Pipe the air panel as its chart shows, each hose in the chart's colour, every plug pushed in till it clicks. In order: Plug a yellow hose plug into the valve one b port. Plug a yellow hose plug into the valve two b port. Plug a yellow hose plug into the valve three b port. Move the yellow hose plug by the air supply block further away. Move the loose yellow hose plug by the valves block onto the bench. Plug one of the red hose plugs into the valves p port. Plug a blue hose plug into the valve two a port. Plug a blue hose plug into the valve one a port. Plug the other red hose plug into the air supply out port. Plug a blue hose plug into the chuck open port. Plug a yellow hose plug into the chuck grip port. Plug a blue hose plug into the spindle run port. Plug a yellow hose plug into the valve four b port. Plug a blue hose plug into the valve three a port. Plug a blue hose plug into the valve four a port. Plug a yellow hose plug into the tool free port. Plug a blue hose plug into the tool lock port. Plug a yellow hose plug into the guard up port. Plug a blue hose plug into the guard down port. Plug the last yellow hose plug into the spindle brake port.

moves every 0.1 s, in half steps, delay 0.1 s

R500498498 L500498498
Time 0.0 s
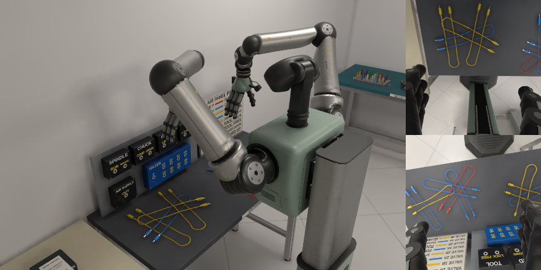C528 R540664614499600500429499430126t500425645i523574647m500574647r477574647e616587609 L479664563500600499572501570126t500576645i523426647m500426647r477426647e477585486

R502494498 L500494498
R502484496e496486502 L502484496e500486504
R500470496e496470502 L502470496e498470504
R500458496e496458502 L502456496e500460504
R502448496e496454496 L502448496e504456504
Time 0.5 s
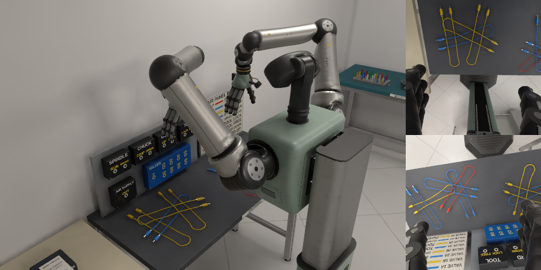C528 R540659614499600500429499430126t500425645i523574647m500574647r477574647e616583609 L479659563500600499572501570126t500576645i523426647m500426647r477426647e477581486

R502448498e496454496 L500448498e504456504
R500452498e494456497 L500452498e504456504
R500456498e494460501 L500458498e502460504
R500458498e496460502 L500460498e500462504
R500460498e496460502 L502460498e498462504
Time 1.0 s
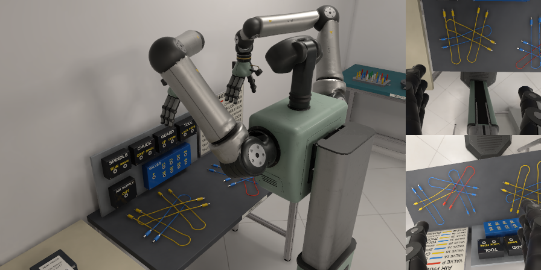C528 R540646614500600500429499430126t500425645i523574647m500574647r477574647e616571608 L479646563500600499572501570126t500576645i523426647m500426647r477426647e478569486

R502460498e496460502 L502460498e500462504
R502458496e496460502 L502458496e500460504
R502458496e496460502 L502458496e500460504
R500462496e496460504 L500462498e498460504
R500474498e495468507 L500474498e493468505
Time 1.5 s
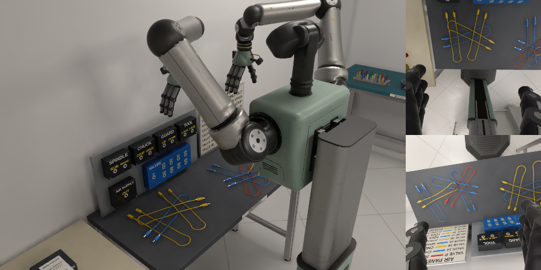C528 R540636614499600500429499430126t500425645i523574647m500574647r477574647e617560608 L480635563500600499572500570126t500576645i523426647m500426647r477426647e477558486

R500486498e495482505 Le493484505
hold
L500498498
hold
R502498496
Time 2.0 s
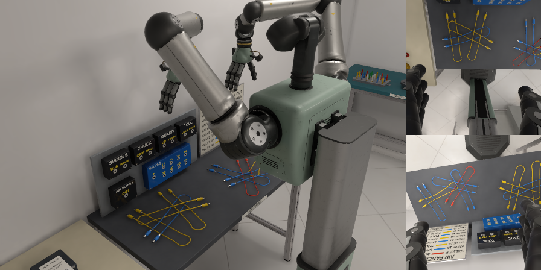C528 R540633614500600500429499430126t500425645i523574647m500574647r477574647e616556609 L479633564500600499572501570126t500576645i523426647m500426647r477426647e477554487

hold
L502498496i500496498r500496498
Li500487494r500487494
Li500481490r500481490
Li500477486r500477486
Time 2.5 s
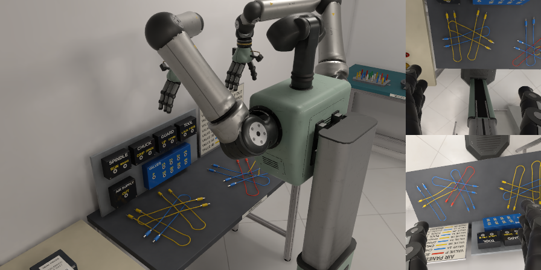C528 R540633614499600500429499430126t500425645i523574647m500574647r477574647e616556609 L479633563500600499572501570126t500576645i523418643m500426647r477418643e477554487

Li500485490r500485490
Li500490492r500490492
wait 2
Li500498498r500498498
Ri500504498r500504498
Ri500513494r500513494
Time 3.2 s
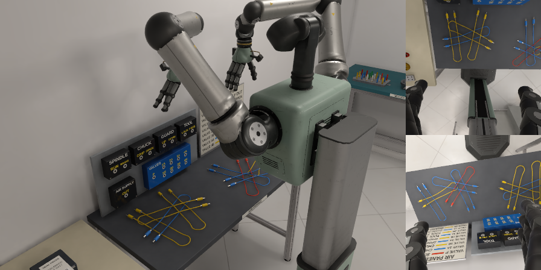C528 R540633614500600500429499430126t500425645i523574647m500574647r477574647e616556609 L479633563500600499572501570126t500576645i523399631m500426647r477399631e477554487

Ri500518490r500518490
Ri500519489r500519489
Ri500516489r500516489
Ri500512491r500512491
hold
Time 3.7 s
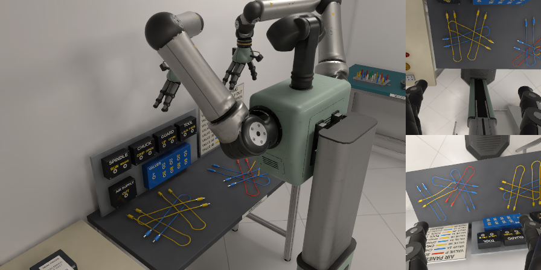C528 R540633614499600500429499430126t500424645i523598633m500574647r477598633e616556609 L479633563500600499572501570126t500576645i523399631m500426647r477399631e477554487

hold
R516508504504492502500t500502500m500499500 Lt500499500i500498498m500501500r500498498
R533520514505484507500t500505500m500495500 Lt500495500m500505500
R557538527509472511500t500508500m500492500 Lt500492500m500508500
R576550537510464515500t500510500m500491500 Lt500490500m500510500
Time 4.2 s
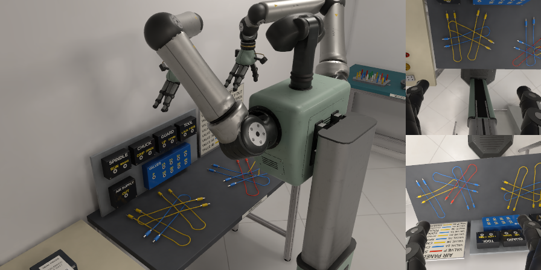C528 R544637616496600502435499424124t500428645i523603629m500570647r477603629e621557611 L479633563500600499572500570125t500572645i523400631m500430647r477400631e477554487

R588558540510458517500t500510500m500490500e621564518 Lt500490500m500510500
R590560541512456519500t500509500m500490500e628574505 Lt500491500m500510500
R586558538510456519500t500507499m500489499e627594503 Lt500493500m500510500
R578554535508460517500t500506499m500489499 Lt500494499m500511499
R555542527505470513500t500506500m500489500 Lt500494499m500511500
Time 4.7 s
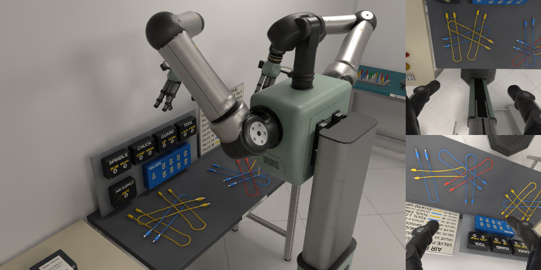C528 R567653628477597506470499405095t500441645i523603629m500553647r477603629e655577614 L480633563500600499572501570095t500559646i523400631m500446647r477400631e477554487

R531522514503484506500t500507500m500489497 Lt500493499m500511496
R517510506502492502500t500508500m500489492 Lt500492500m500511492
R514508504502494502500t500509500m500489488 Lt500492500m500511488
R514508504502494502500t500509497m500490488 Lt500491497m500510488
R518508504502494502500t500509494m500491492e516536500 Lt500491494m500510492
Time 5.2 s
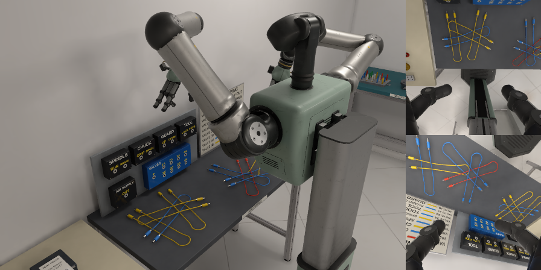C528 R574659632470595504484499401066t500451645i523603629m500535637r477603629e667600617 L479633563500600499572500570067t500549645i523400631m500465636r477400631e476554486

R519508506502492504500t500509491m500491496e513528493 Lt500491491m500510496
R517508506502492504500t500509488m500491498e518516488 Lt500491489m500509499
R517510506502492504500t500509489m500494500e518510484 Lt500491489m500505500
R516510504502492502500t500509493m500495500 Lt500491493m500505500
R516510502500492502500t500508496m500495500 Lt500492496m500505500
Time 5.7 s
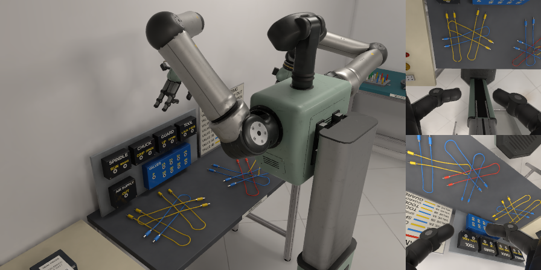C528 R579662634466594503492500400038t500467631i523603629m500523631r477603629e672609615 L480633564500600499572501570038t500533631i523400631m500477631r477400631e477554487

R522516503500490504500t500507499 Lt500493499
R539526513499480510500t500506500e540440432 Lt500494500
R556536523498472514500t500506501e537434424 Lt500494501
R569544530500468518500
R576552537498462520500t500504500 Lt500496500
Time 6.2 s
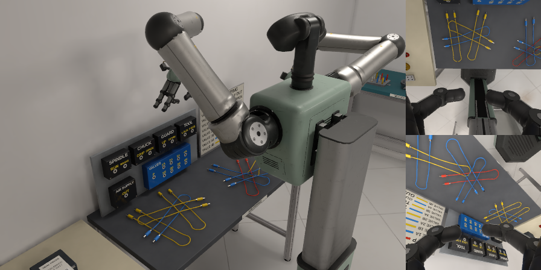C528 R591671639457590493513499401024t500477629i523603629m500518630r477603629e681595598 L480633563500600499572501570024t500523629i523400631m500482631r477400631e477554487

R578556539496460520500t500500499m500498499 Lt500500499m500502499
R574554537496462520500t500503498i500498502m500493497r500498502 Lt500498498i500499499m500506497r500499499
R557540527496470516500t500501500i500499500m500500501r500499500 Lt500498500i500498498m500499500r500498498
R536526516499480510500t500502500m500499500 Lt500498500m500501500
R521514507500488504500t500501501i500502498m500504502r500502498 Li500496496m500497502r500496496
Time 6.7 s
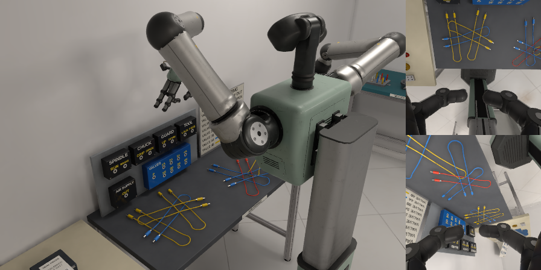C528 R607683648448582476541500409019t500479628i523601631m500515630r477601631e681595599 L480633564500600499572501570019t500521628i523401632m500484630r477401632e477554487

R510504497i500502498r500502498 Lt500499500m500498501
Rt500501500
Ri500504496m500501500r500504496 Lr500497498
Ri500504496r500503498
hold
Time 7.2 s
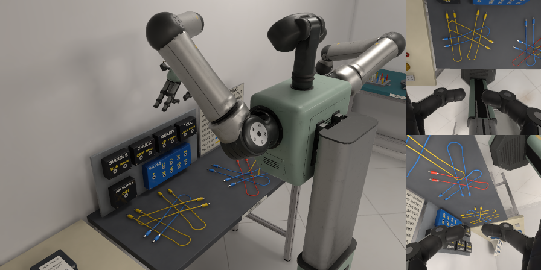C528 R609684648448582475544500410021t500480629i523599632m500518631r477599632e680595601 L480633563500600499572501570020t500520629i523400632m500482631r477399631e477554486

Rr500503497
R498496496 L501498494r500499499
R499496494
hold
hold
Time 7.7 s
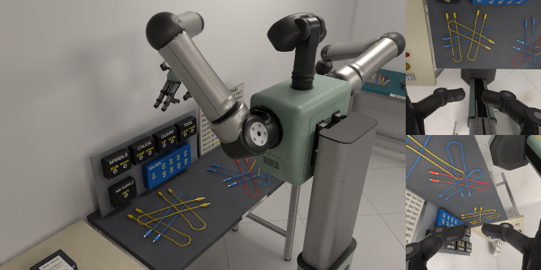C528 R609684648449582475544500410020t500480629i523599632m500518631r477602629e680595601 L480633563500600499572501570020t500520629i523400632m500482631r477398629e477554486

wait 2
L500502496500500498500
L500504496500500496500
L502508496503498492500
L504514498503496488500
L504518498504496486500e464528498
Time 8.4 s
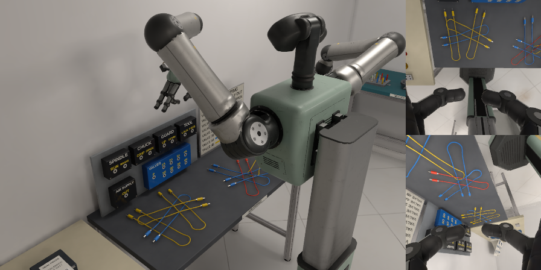C528 R609684648449582474544500410020t500480629i523599632m500518631r477603629e680595601 L480634563503600500571498570020t500520629i523400632m500482631r477397629e475555486

L504520498504496482500e458536497
L506524499505494478500e455542493
L504526498505492476500e451550490
L504528496505490474500e447556486
L503530494505488470500e446564480
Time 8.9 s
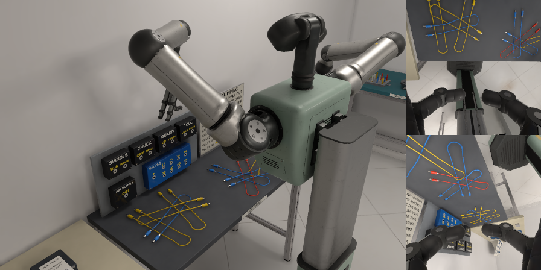C528 R609684648449582475544500410020t500480629i523599632m500518631r477603629e680595601 L482641564522597504565482574020t500520629i523400632m500482631r477397629e461568482

L499532492506484468500e447572474
L493532489506482466500e447578468
L489532487506480466500e452582462
L484536484504476466500e457588457
L480536480504474466500e464592449
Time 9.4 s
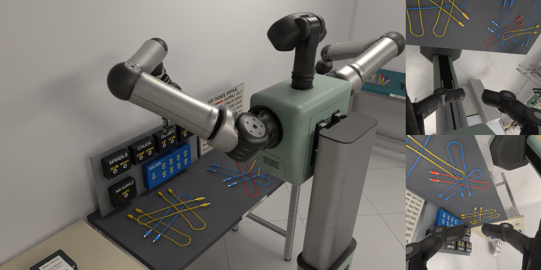C528 R609684648449582475544500410020t500480629i523599632m500518631r477603629e680595601 L481649563546588514546463581020t500520629i523400632m500482631r477397629e449585475

L473538475504472466500e471592440
L465542468502468466500e482588433
L460544459500464468500e493584425
L455546451498462470500e503580420
L452548444495462471500e510570417
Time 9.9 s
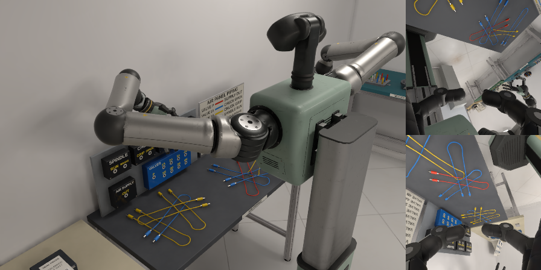C528 R609684648449582475544500410020t500480629i523599632m500518631r477603629e680595601 L474660557565569531508453588020t500520629i523400632m500482631r477397629e443609457

L449550436493460475500e520560414
L448550427491460477500e526546412
L447550419490460479500e534536411
L446550411488458482500e541526410
L450544408485460486500e546510419
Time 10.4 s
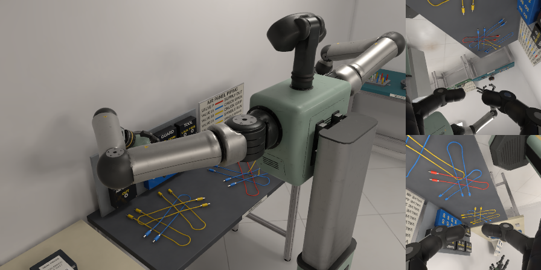C528 R609684648449582475544500410020t500480629i523599632m500518631r477603629e680595601 L459673540564557551465462586020t500520629i523400632m500482631r477397629e449624433

L453542400483462488500
L458536396481464490500
L462530397481464494500
L465524399480468496500e550468447
L468518398478470495500e545454457
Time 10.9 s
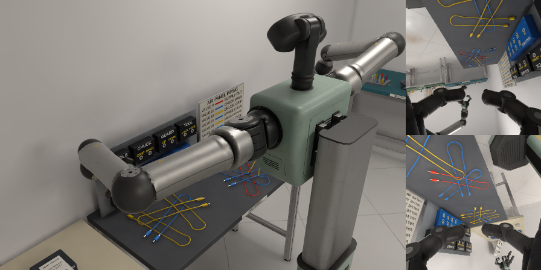C528 R609684648449582475544500410020t500480629i523599632m500518631r477603629e679595601 L446684514550560563433480571020t500520629i523400632m500482631r477397629e463623412

L471510402478472497500e543448461
L476502411480476502500e542452469
L479498417480478502500e537450478
L485496424482482502500e532452486
L486492432482484502500e527454491
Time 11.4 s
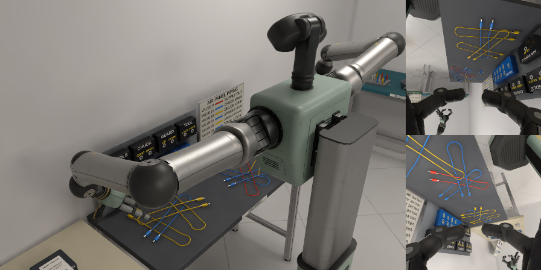C528 R609684648449582475544500410020t500480629i523599632m500518631r477603629e679595601 L438687488535571562416493554020t500520629i523400632m500482631r477397629e475609402

L489490440484486502500e525458493
L490490450486488502500e518462498
L491490459488490503500e514466502
L494490467490494501500e512470501
L497492475494496501500
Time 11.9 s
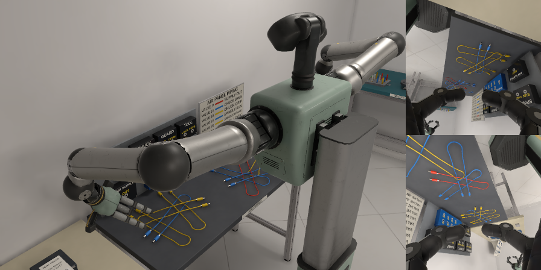C528 R609684648449582475544500410020t500480629i523599632m500518631r477603629e679595601 L434685473526580554410499544020t500520629i523400632m500482631r477397629e481598401

L498494484496496502500
L501496492
hold
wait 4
L504498498
hold
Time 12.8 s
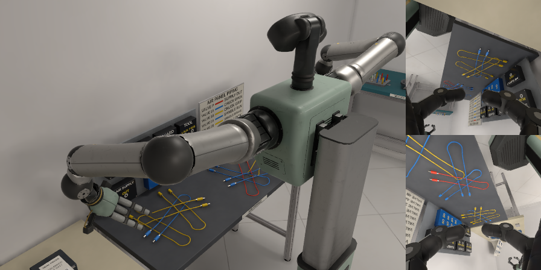C528 R609684648449582475544500410020t500480629i523599632m500518631r477603629e679595601 L433684470524582552409500541020t500520629i523400632m500482631r477397629e483595401

hold
hold
B508499503
B521498507
B535496512
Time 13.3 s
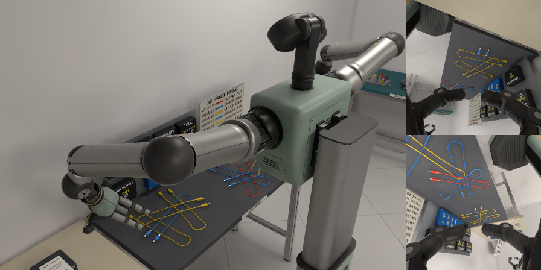C528 R607683649448582475545500411020t500480629i523599632m500518631r477603629e678595602 L433684470523582553409499541020t500520629i523400632m500482631r477397629e483595401

L491504511 B544495514
B545495515
B537496512
B524498508
hold
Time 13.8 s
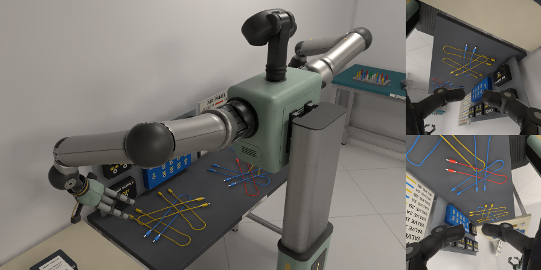C528 R584685670451582471549499413020t500480629i523599632m500518631r477603629e660596623 L419685482521582553407501537020t500520629i523400632m500482631r477397629e474595413

hold
hold
hold
hold
hold
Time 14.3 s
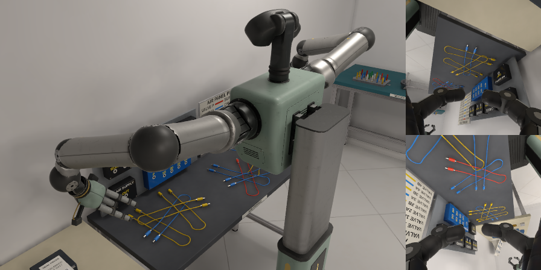C528 R586683667450582472549500413020t500480629i523599632m500518631r477603629e658595624 L421684479520582554407499536020t500520629i523400632m500482631r477397629e474595414

hold
hold
hold
hold
L506508517500496500500t500498500i500497497m500502500
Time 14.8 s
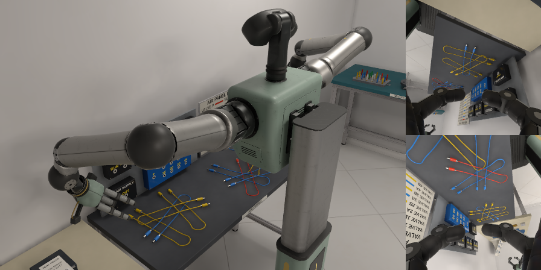C528 R585684668450582472549500413020t500480629i523599632m500518631r477603629e658595625 L420684480521582554407500536020t500520629i523400632m500482631r477397629e473595414

L511520542498492500500t500498499i500498498m500504498r500501501
L522534567496486500500t500499500i500497497m500501500r500500501
L532544586496480502500t500499500i500497497m500503499
L539550599496476502500t500495498i500499499m500507497r500503503
L540552605496474500500t500500501i500496497m500501500r500500499
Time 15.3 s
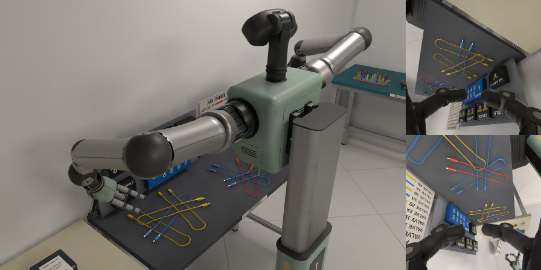C528 R584684668450582472549500413020t500480629i523599632m500518631r477603629e658596625 L425693496514584553403501525015t500518628i523401633m500485630r477398630e472600413

L538554605496474500500t500500501m500497502r500499499
L538554605496476500500m500496502
L538554605496476500500
L538554603496476500500
L540554605496476500500
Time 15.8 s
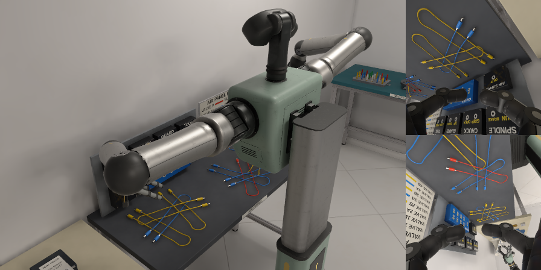C528 R585684668450582472549500413020t500480629i523599632m500518631r477603629e658595625 L435708526503586551400503502015t500517629i523398630m500484630r477397629e457616420

L538552603496476500500
L538554603494474499500
L538556605494474499500e448604615
L536554603496476500500
L538552605496476498500
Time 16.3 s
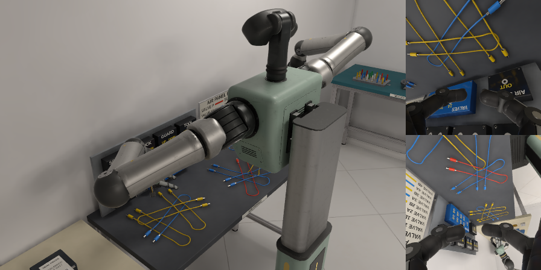C528 R585684668450582472549500413020t500480629i523599632m500518631r477603629e658595625 L445724555493588546402504479016t500517629i523398629m500484630r477398629e441644445

L538554603496476498500
L538554605496476498500
L538556605496476498500
L538556605496476498500e522556636
L537562597496476498500e532548625
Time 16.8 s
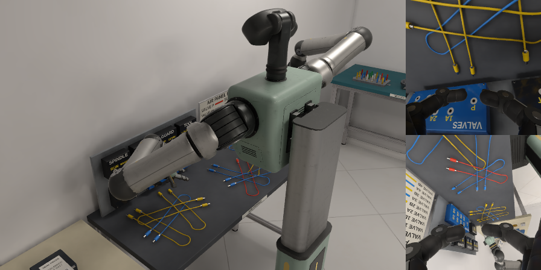C528 R585684668450582472549500413020t500480629i523599632m500518631r477603629e658595625 L455739584486591540410505457016t500517629i523398629m500484630r477398629e439666480

L532568588496480498500
L523572563498484498500
L514570536500490498500
L504556515
L500540500
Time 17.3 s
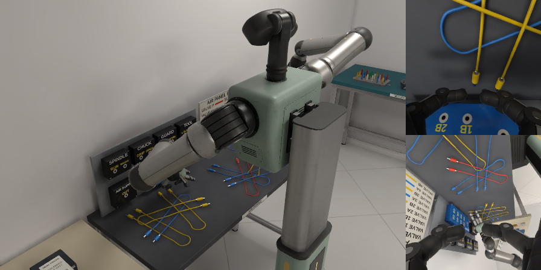C528 R585684668450582472549500413020t500480629i523599632m500518631r477603629e658595624 L462758603483592535417506444016t500517629i523398629m500484630r477398629e448677504

L498518496
hold
hold
L498500496
hold
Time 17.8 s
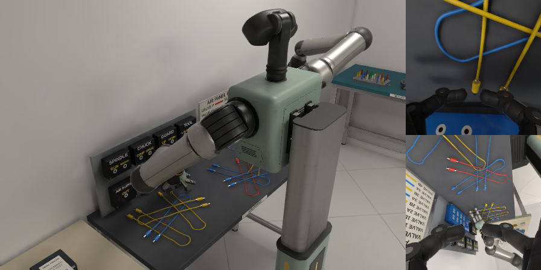C528 R585684668450582472549500413020t500480629i523599632m500518631r477603629e658595625 L462761603483592536417506444016t500517629i523398629m500484630r477398629e450679505

L498508498
L494526501500502500500
L494536503500504500500
L496534502
L498522498
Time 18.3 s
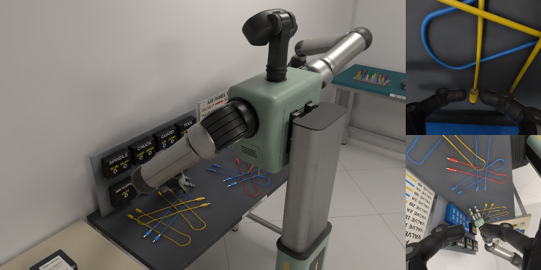C528 R585684668450582472549500413020t500480629i523599632m500518631r477603629e658595625 L461767604483592536416506446016t500517629i523398629m500484630r477398629e451679505

L500508498
hold
hold
hold
Lt500501501
Lt500500501
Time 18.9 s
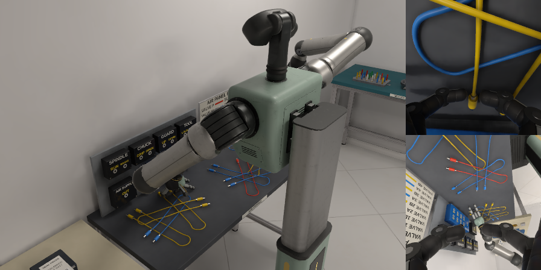C528 R585684668450582472549500413020t500480629i523599632m500518631r477603629e658595625 L461769604483592536416506446015t500517628i523397629m500484630r477398629e451680506

Lt500496501m500504500
Lm500505500
Lt500496500m500505500
Lt500496500m500505500
Lm500505500
Lt500497500m500502500
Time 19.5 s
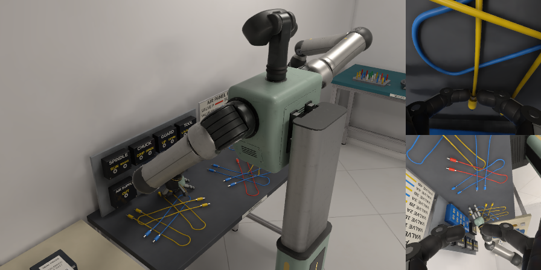C528 R585684668450582472549500413020t500480629i523599632m500518631r477603629e658595625 L461769604483592536416506446005t500513628i523397629m500490631r477398629e451680506

Lt500500499i500501501m500504497r500501501
Lt500497497i500504504m500509494r500504504
Lt500493495i500506505m500514490r500506505
Lt500492495i500507506m500514491r500507506
L498492496i500509507r500507506
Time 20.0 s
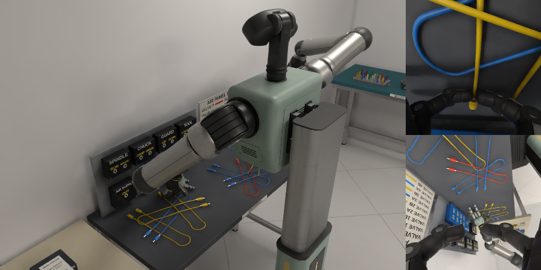C528 R585684668450582472549500413020t500480629i523599632m500518631r477603629e658595625 L461769604484592536416506446002t500512628i523399631m500492630r477401633e451680506

L498482496i500509507r500505504
L500458498t500492496i500508506r500504503
L504432498498498502500t500493496i500507505m500512493r500503502
R500498496 L520426498494484497500t500494497i500505503m500511494e501490528
L543434497489468495500t500493496i500503502m500512493
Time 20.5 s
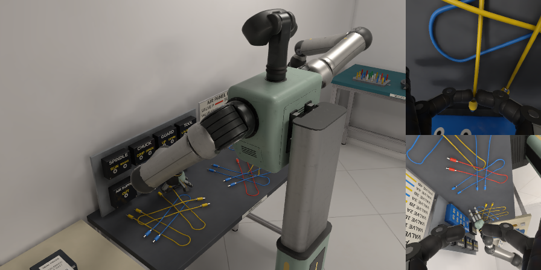C528 R585684668450582472549500413020t500480629i523599632m500518631r477603629e658595625 L461761604483592535417506445001t500512628i523410639m500493630r477410639e450678505

L533462512487464494500t500492496i500502501m500513492r500501501
L502498534489470495500t500491495i500502501m500514491r500502501
L477516538492482497500t500492496m500512493r500501501
L473514527496492500500t500495498i500503501m500508496
L482508512t500494497i500503501m500510494
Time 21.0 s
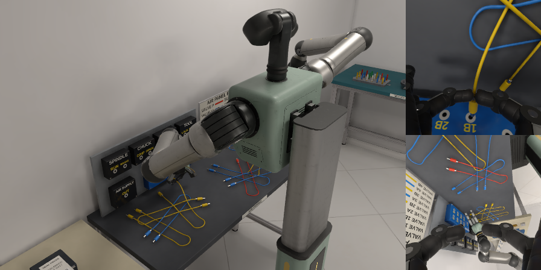C528 R585684668450582472549500413020t500480629i523599632m500518631r477603629e658595625 L465754609480596522433503426001t500511628i523414642m500493630r477414642e457679520

Lt500496498i500504502m500507496
L500498498502500500500i500505502
hold
Li500503501
L500498498
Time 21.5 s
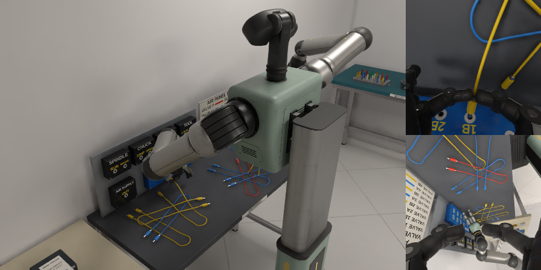C528 R585684668450582472549500413020t500480629i523599632m500518631r477603629e658595624 L462756611480596522434503425001t500511628i523421645m500492631r477413642e457678522

L498500502498494496500
L495502507495486491500
L495500509495486493500
L497500506
L496500502
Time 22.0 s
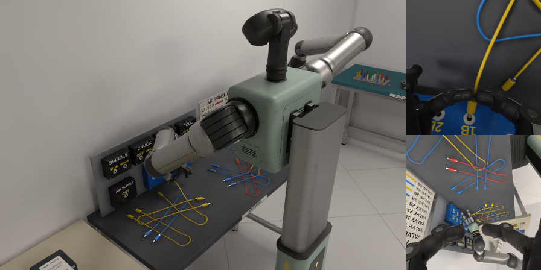C528 R585684668450582472549500413020t500480629i523599632m500518631r477603629e658595625 L462756613483597518440504420001t500511628i523422645m500492631r477413642e459677526

L496498502
L494496501
L494498503
L494498503
L494496503
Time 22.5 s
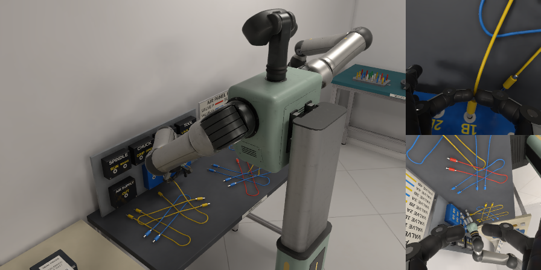C528 R585684668450582472549500413020t500480629i523599632m500518631r477603629e658595624 L460756614483597517440504420001t500511628i523422645m500492631r477413642e459676527

L496496502
Lm500508496
Lt500495497m500510494
Lt500494496m500511493
Lt500492496m500513492
L494494501t500491495m500514491
